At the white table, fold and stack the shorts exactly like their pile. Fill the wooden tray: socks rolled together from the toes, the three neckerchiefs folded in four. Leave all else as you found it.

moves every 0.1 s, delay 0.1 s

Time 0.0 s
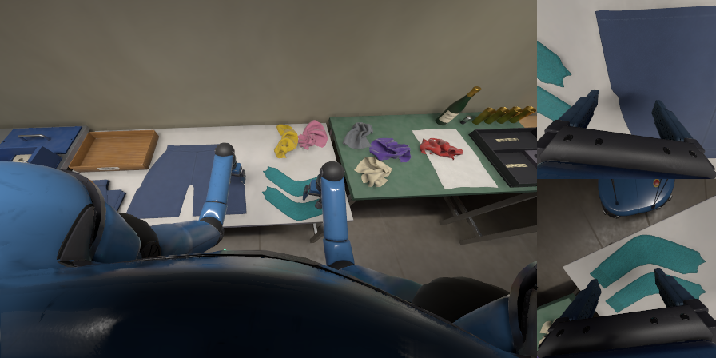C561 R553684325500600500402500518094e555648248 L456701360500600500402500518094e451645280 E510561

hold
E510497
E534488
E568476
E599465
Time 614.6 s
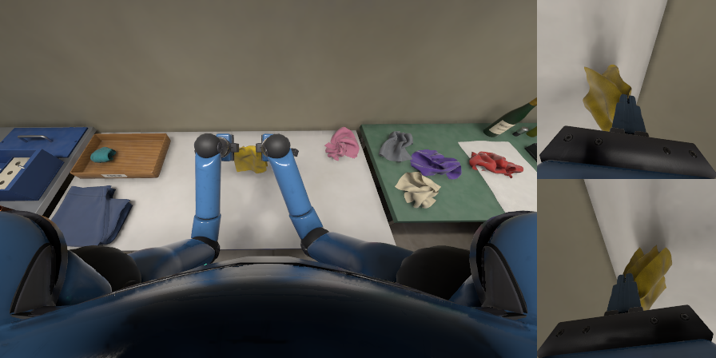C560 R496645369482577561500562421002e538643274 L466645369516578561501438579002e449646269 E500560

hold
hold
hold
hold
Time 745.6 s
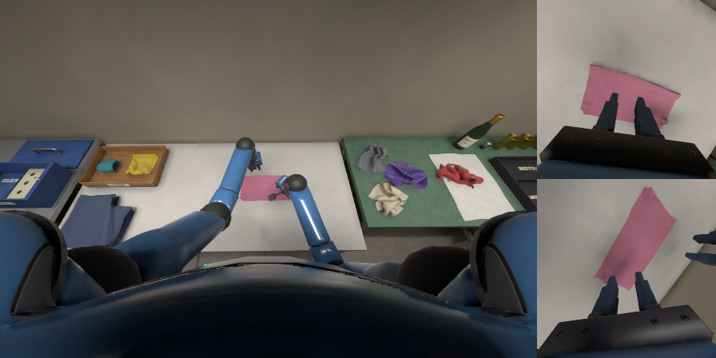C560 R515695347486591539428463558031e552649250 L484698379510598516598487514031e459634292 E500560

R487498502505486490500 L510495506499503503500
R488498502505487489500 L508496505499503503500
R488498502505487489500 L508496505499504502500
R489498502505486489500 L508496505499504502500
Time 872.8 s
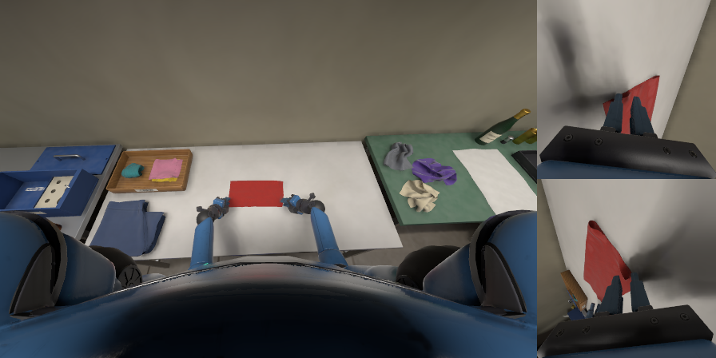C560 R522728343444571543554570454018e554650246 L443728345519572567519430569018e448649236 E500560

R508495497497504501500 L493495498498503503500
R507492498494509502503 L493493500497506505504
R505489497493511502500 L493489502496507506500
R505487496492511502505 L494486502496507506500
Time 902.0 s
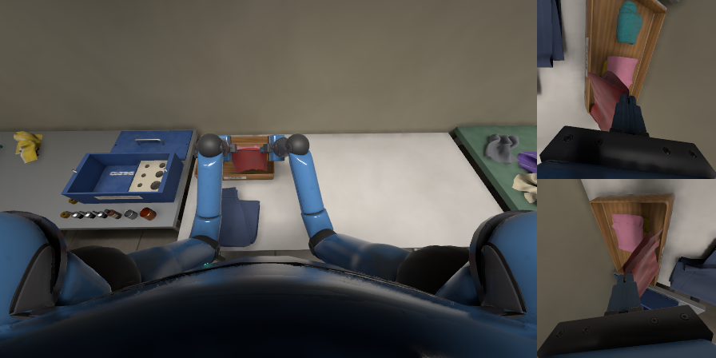C561 R495648370451571551501559419002e544644273 L461649370506581559495442581003e449646269 E500560

B499512500
B500506500
hold
hold
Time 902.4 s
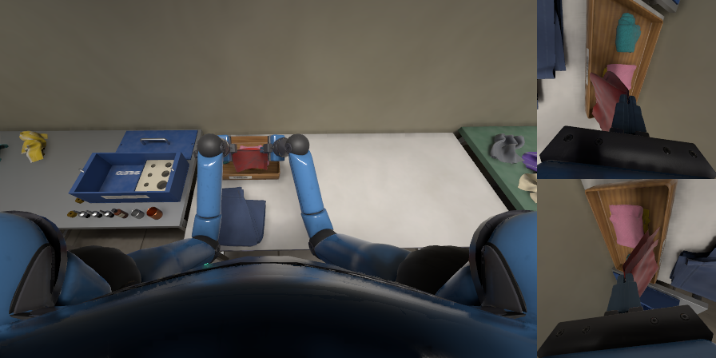C560 R495648370451571551501559419002e546644273 L461649370506581559495441581003e450646270 E500560

hold
hold
hold
hold
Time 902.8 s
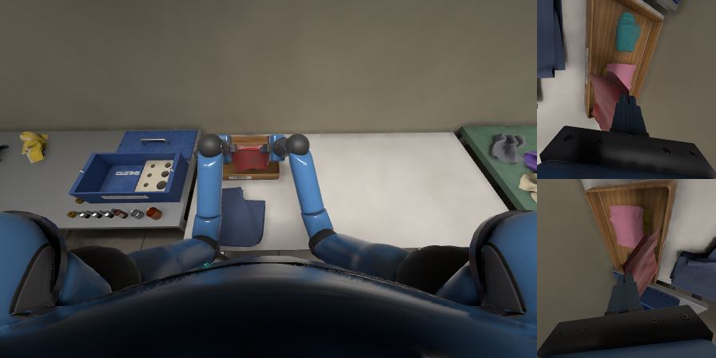C561 R494648370451571551501559419002e545644273 L461649370506581559496442581003e449646269 E500560

hold
hold
hold
hold
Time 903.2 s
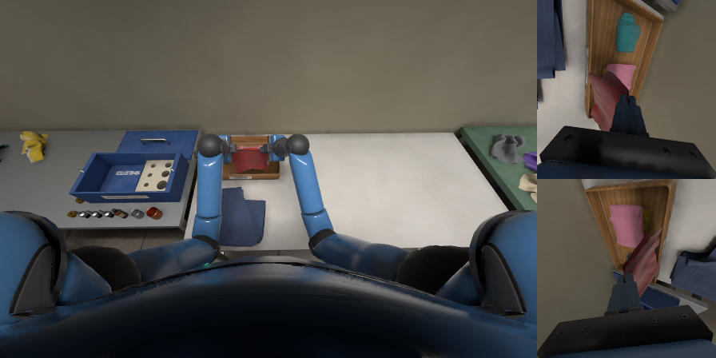C561 R494648370451571551501559419002e545644273 L461649370506581559496442581003e450646269 E500560

hold
hold
hold
hold
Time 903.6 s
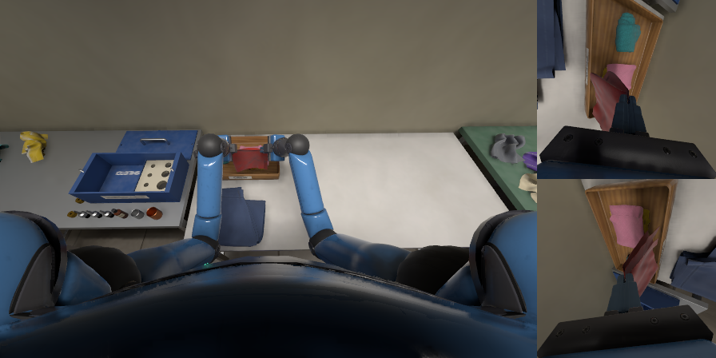C560 R494648370451571551501559419002e545644273 L461649370506581559496442581003e450646269 E500560

hold
hold
R500499502502501499500 L500500502502500500500
R500499506503501499500 L500499506503500500500
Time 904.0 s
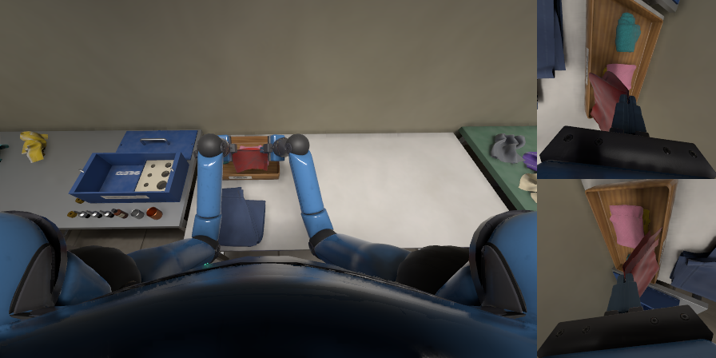C561 R494648370451571551501559419002e545644273 L461649370506581559496441581003e450646269 E500560

R500500510504501499500 L500499510504500500500
R501499515504502498500 L500499515504500500500
R501499520504502498500 L501499521504500500500
R501498524504502499500 L501498525504500500500
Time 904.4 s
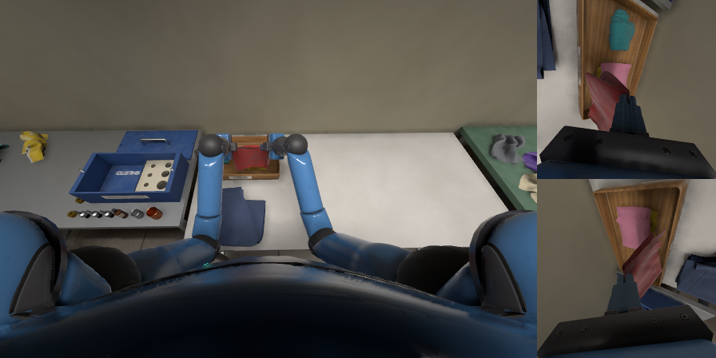C560 R494648376454569556501564423002e544643276 L461649376506577563496437577003e450645272 E500560

R502499528504502499500 L500498528504500500500
R501499531504502498500 L501498531504500500500
R501498533504502498500 L501498533504500500500
R501498535504502499500 L501498535504500500500
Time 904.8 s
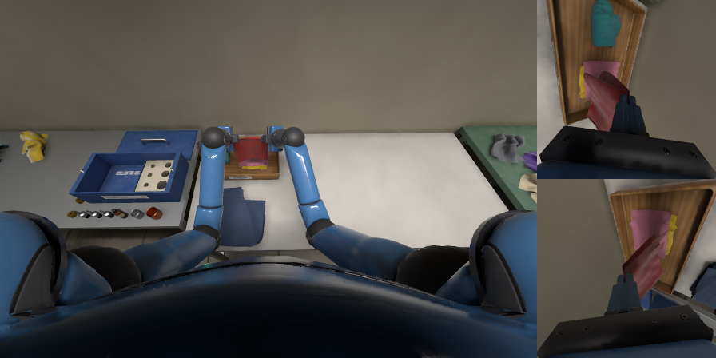C561 R495648388457566561500568427002e542639283 L462648389506574567496433574003e450642280 E500560

R502498536504502499500 L501498537504500500500
R502498537505502498500 L501497538505500500500
R502498538505501498500 L501497538505500500500
R502497537504501499500 L501498537504500500500
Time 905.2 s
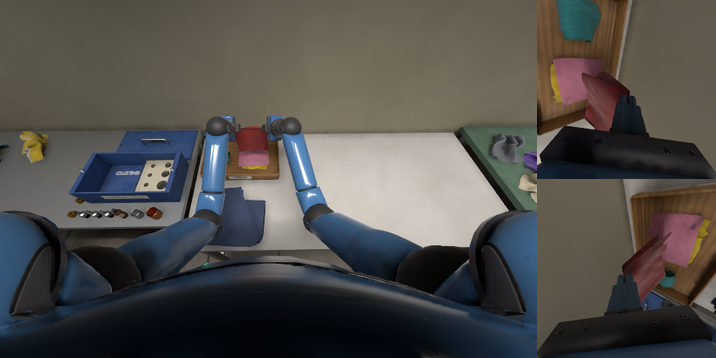C561 R495647404460563566500572431002e540633294 L462648405506569572496428570003e451636290 E500560

R501497536504502499500 L500497537504500500500
R501498535504502498500 L500497536504500500500
R502498534504502498500 L501498534504500500500
R502498532504502499500 L501498531504500500500
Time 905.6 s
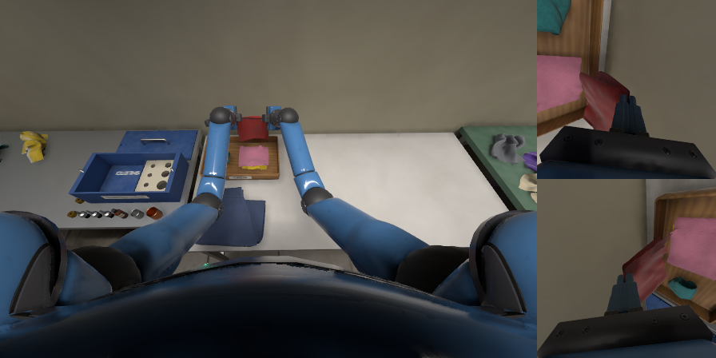C561 R496647418462561570500576435002e538626302 L463647419507566575497425566003e452630299 E500560

R502498528504502499500 L501497528505500500500
R501498525504502498500 L501497525505500500500
R501498521505502498500 L501498521504500500500
R501498516505502499500 L500498517504500500500
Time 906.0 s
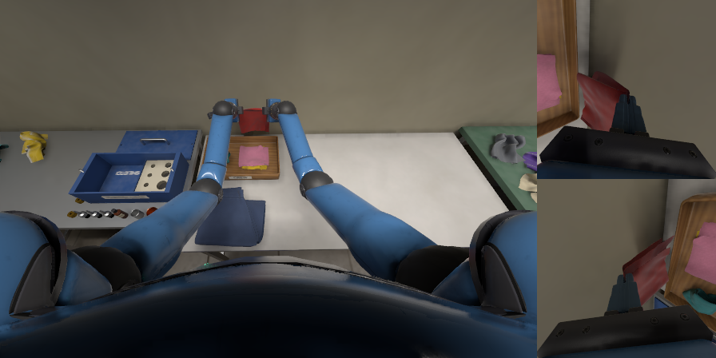C561 R496646433466557575500580440002e536615312 L463646434507560579497421561003e452621309 E500560

R500499511504502499500 L500499512504500500500
R500499507504502499500 L500499507504500500500
R500499503502501499500
L500499500
